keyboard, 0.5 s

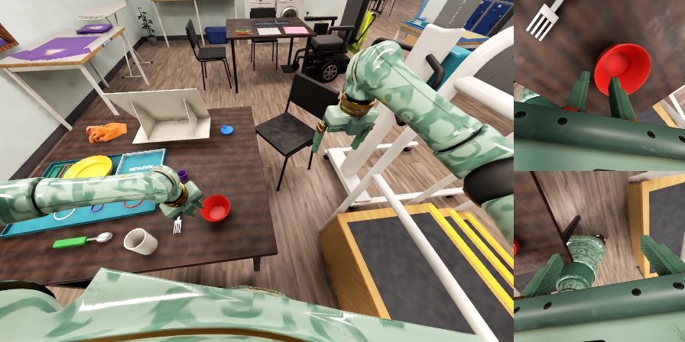R 229 351 364, 0 100 -1, 99 0 11, 110. L -210 552 258, 13 98 14, 72 -19 67, 28. Base. Head 8 52. Camera 660, 0 79 61, 100 0 0

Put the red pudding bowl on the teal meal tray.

L> d1 f6 s1
